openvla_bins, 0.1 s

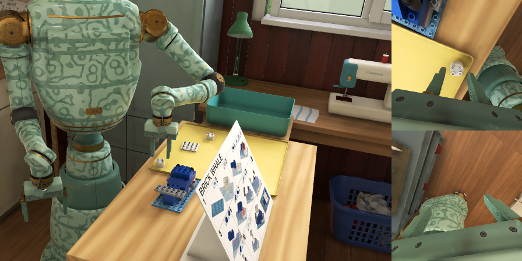R -488 271 1375, -7 90 43, -92 11 -38, 110. L -125 83 1503, -7 90 43, -99 -12 8, 45. Base. Camera 1579, 7 -90 -43

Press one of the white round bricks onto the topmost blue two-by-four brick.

128 128 128 128 128 128 255 128 129 128 128 128 128 104 128 128 128
